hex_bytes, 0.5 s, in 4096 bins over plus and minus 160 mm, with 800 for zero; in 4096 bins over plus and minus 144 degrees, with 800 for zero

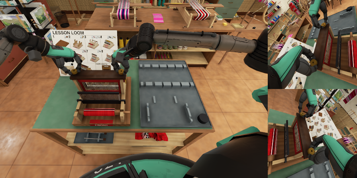R -54 382 406, -1 100 1, -78 -1 63, 21, tips 13 30 124, 24 66 125, 7 65 125, -10 42 56, -22 41 51. L -274 381 407, 0 100 0, -76 0 -65, 21, tips 16 -28 124, 24 -63 125, 6 -65 125, -10 -43 55, -22 -42 51. Base. Head -20 51. Camera 1428, 1 79 62, 100 -1 0

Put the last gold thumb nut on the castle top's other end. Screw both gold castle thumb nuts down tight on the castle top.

7FE8058007FE8049C1F078008008008008008008008008008008008008008008008067FA8058068049BBF117FD7B57EE7F580F7F380081C7FA800800800800800800800800800800800
